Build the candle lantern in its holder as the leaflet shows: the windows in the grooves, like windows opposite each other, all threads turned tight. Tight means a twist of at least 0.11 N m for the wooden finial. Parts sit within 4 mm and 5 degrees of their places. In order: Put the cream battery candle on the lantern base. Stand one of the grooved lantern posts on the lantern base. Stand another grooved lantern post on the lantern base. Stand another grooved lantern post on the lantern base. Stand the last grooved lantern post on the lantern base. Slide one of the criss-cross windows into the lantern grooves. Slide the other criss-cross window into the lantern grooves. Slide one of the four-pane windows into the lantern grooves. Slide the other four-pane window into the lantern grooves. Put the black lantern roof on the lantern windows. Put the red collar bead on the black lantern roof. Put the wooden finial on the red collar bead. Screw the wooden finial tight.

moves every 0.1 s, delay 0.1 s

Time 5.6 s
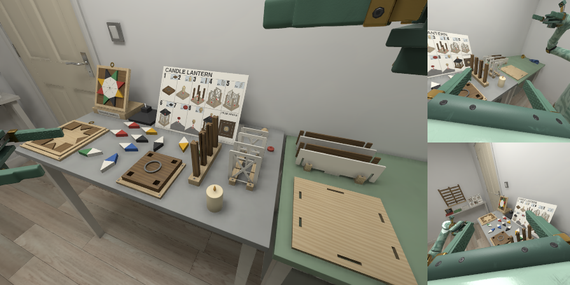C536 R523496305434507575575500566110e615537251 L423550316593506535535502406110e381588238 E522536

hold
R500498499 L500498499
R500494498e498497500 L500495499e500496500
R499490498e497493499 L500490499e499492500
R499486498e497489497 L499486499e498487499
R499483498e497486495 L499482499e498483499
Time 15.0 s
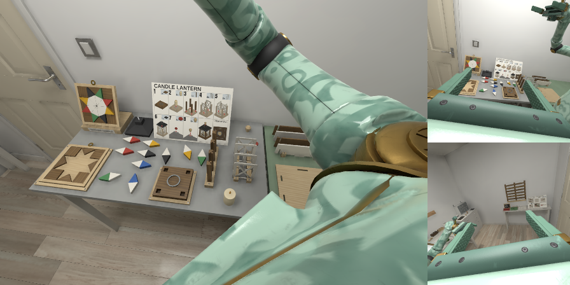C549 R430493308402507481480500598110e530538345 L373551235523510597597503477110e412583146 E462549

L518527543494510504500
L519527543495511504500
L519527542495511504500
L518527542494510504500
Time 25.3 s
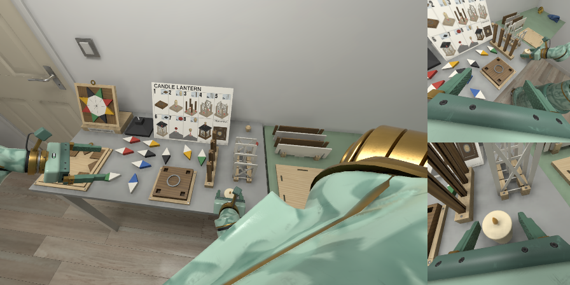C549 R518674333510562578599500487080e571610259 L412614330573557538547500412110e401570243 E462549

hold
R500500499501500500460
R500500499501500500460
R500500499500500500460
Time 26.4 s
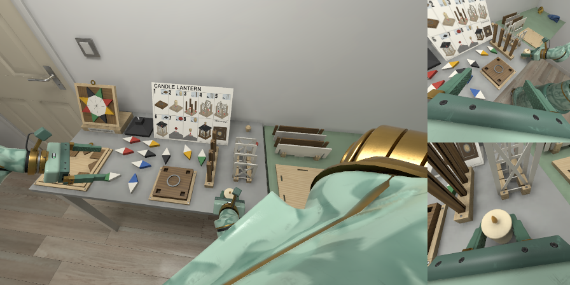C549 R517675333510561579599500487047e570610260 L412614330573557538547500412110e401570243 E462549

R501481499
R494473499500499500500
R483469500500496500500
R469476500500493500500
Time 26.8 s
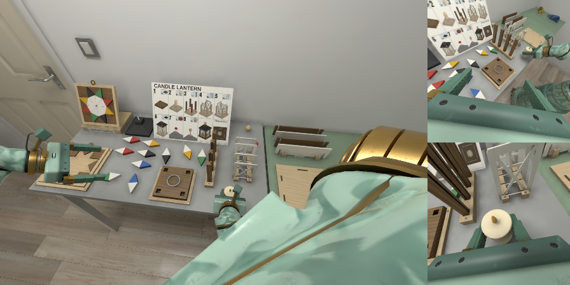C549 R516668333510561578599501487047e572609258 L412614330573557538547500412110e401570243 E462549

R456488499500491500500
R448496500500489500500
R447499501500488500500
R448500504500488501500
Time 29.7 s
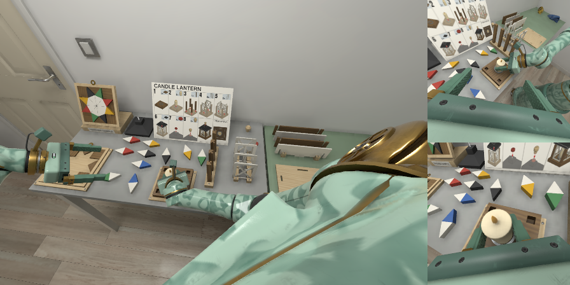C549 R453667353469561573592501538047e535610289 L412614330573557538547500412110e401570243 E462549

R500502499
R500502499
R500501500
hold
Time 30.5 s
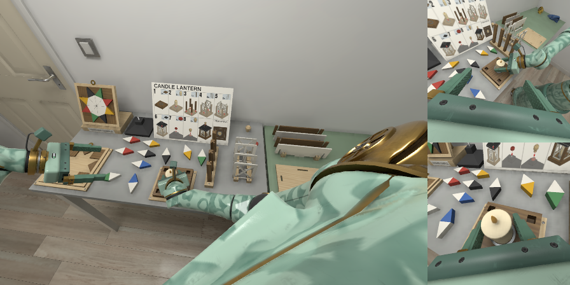C549 R453668353470561574593500538063e535610289 L412614330573557538547500412110e401570243 E462549

hold
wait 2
R501498500
R501488498
R502476496
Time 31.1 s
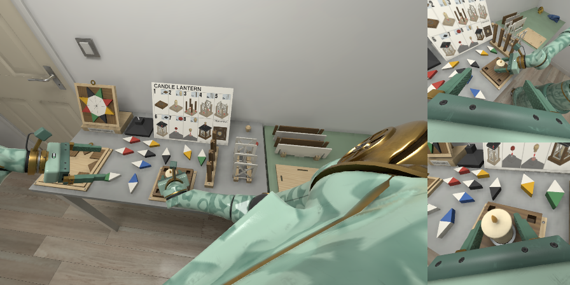C549 R453668353470561573593500538063e535610289 L412614330573557538547500412110e401570243 E462549

R504464495
R507457497500501500500
R517460510501505500500
R528468524502509500500
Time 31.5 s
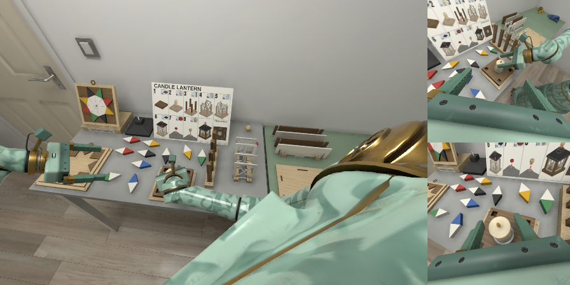C549 R455654351470561573593501538063e540611287 L412614330573557538547500412110e401570243 E462549

R535475533503511500500
R537479536503511500500
R538480537503512500500
R538480537503512500500
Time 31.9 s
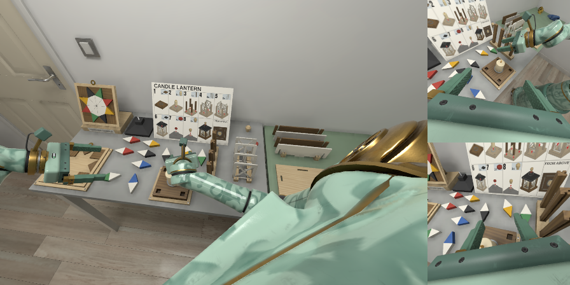C549 R469643363480559579597500524063e545611289 L412614330573557538547500412110e401570243 E462549

R538482537503512500500
R539485537502513500500
R538489536502512500500
R536493534503511500500
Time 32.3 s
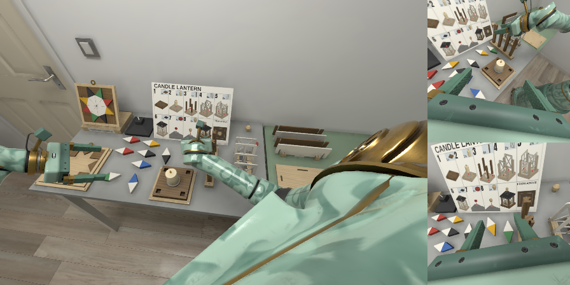C549 R485635379494556583600500507063e549610294 L412614330573557538547500412110e401570243 E462549

R531497529503510500500
R527499525502509500500
R519504518501506500500
R512509511501504500500
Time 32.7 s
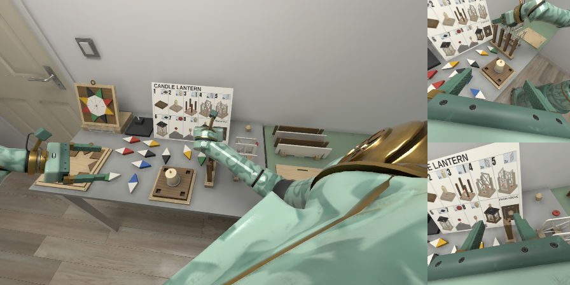C549 R498634392507553584600500492063e550608299 L412614330573557538547500412110e401570243 E462549

R506507504
hold
R500500499
hold
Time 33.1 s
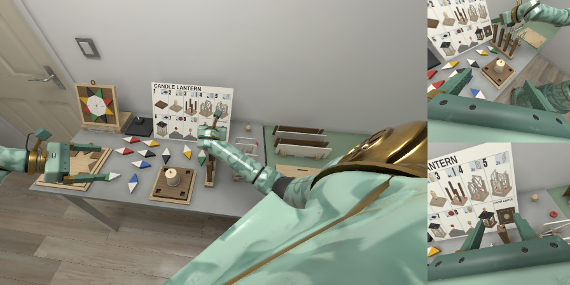C549 R502636395510552585599501488063e551607300 L412614330573557538547500412110e401570243 E462549

R500501500
R501507503500501500500
R501514505
R501518505499501500500
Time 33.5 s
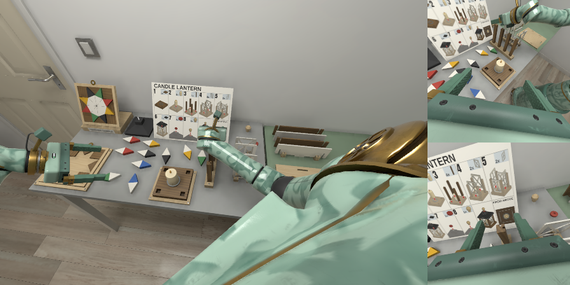C549 R502638396511552585599500487063e550607300 L412614330573557538547500412110e401570243 E462549

R501520503
R500518501
R500514500
R500508499
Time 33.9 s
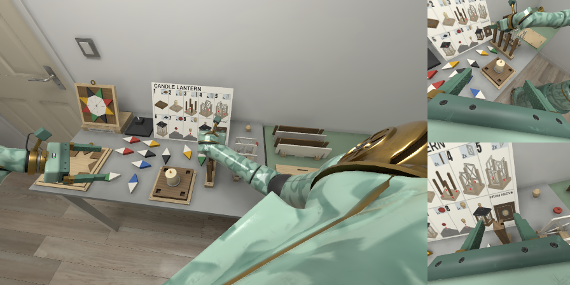C549 R502646397511553584599500487063e548607301 L412614330573557538547500412110e401570243 E462549

hold
hold
hold
hold
R501500500500500500460
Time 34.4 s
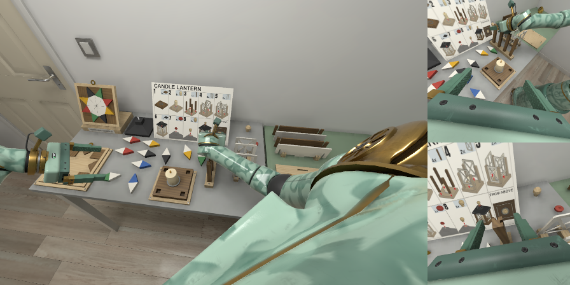C549 R502648397511553584599500487063e548607302 L412614330573557538547500412110e401570243 E462549

R501500500500500500460
R500499500500500500460
R500499499500500500478
hold
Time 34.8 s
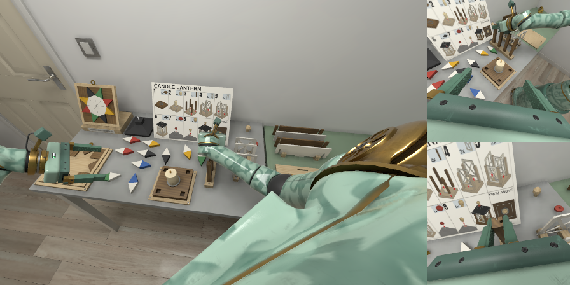C549 R502648397511553584599500487018e548607302 L412614330573557538547500412110e401570243 E462549

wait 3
R500498500
R500489500
R500478500
R495476495500496500500
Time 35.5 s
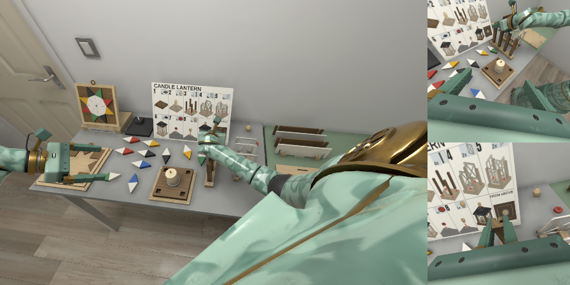C549 R502645397511553584599500487018e549607301 L412614330573557538547500412110e401570243 E462549

R488480490501491500500
R481489486501486500500
R477496483500483500500
R476500481500481500500
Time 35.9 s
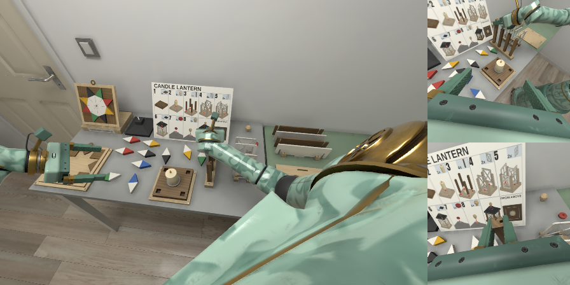C549 R496638393498553585600500502018e553607301 L412614330573557538547500412110e401570243 E462549

R476500480500481500500
R475500479500481500500
R475501479499481501500
R477500479499481501500
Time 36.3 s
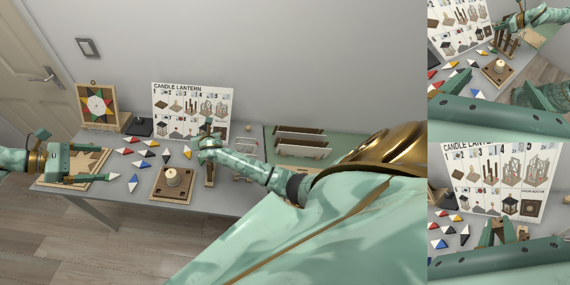C549 R485638384476553581596499529018e560605301 L412614330573557538547500412110e401570243 E462549

R479500478500481500500
R480500476500481500500
R481500475500481500500
R483499474500481500500
